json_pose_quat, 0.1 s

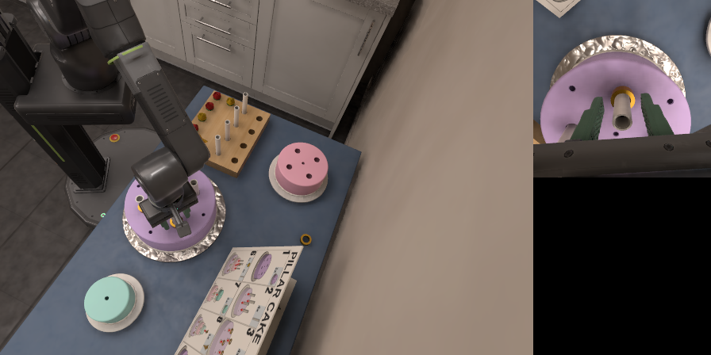R 313 -466 121, 0 0 -100, -86 -50 0, 45. Base. Camera 427 -753 869, 14 46 -88, 99 -9 11
{"arm": {"position": [0.313, -0.466, 0.121], "rotation": [0.000, 0.867, -0.499, -0.001], "gripper": 0.045}, "base": [0.000, 0.000, 0.000]}

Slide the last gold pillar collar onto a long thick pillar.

{"arm": {"position": [0.313, -0.466, 0.163]}}
